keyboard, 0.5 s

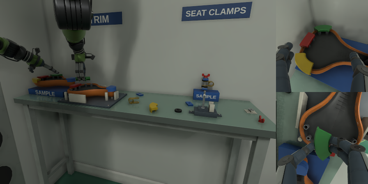R -327 169 908, 2 100 0, 9 0 -100, 30, tips 0 -24 145, 12 23 147, -12 23 146. L -584 140 973, -9 58 81, 99 12 3, 126, tips 0 75 145, 12 -74 147, -12 -74 147. Base. Camera 285, 0 28 96, 100 0 0

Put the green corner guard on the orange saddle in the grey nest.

R> d10 f14 w43 k1 q2 j1 x15
